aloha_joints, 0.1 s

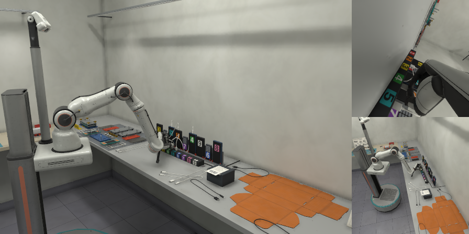R joints -2 62 95 -39 -80 -38, 770 221 848, 92 32 -24, -33 94 2, 0, tips 24 56 155, 26 75 157, 9 62 97, -14 59 86, -31 57 78. Torso joints 578. Base. Camera 106 -1652 1538, 34 91 -24, 94 -35 -1
[-0.026, 1.091, 1.659, -0.675, -1.396, -0.664, 0.00, 0.024, 0.056, 0.155, 0.026, 0.075, 0.157, 0.009, 0.062, 0.097, -0.014, 0.059, 0.086, -0.031, 0.057, 0.078, 0.578, 0.000, 0.000, 0.000]

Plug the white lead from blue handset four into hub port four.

[-0.026, 1.087, 1.666, -0.676, -1.390, -0.666, 0.00, 0.025, 0.062, 0.152, 0.027, 0.067, 0.153, 0.009, 0.062, 0.095, -0.014, 0.059, 0.084, -0.030, 0.057, 0.076, 0.577, 0.000, 0.000, 0.000]
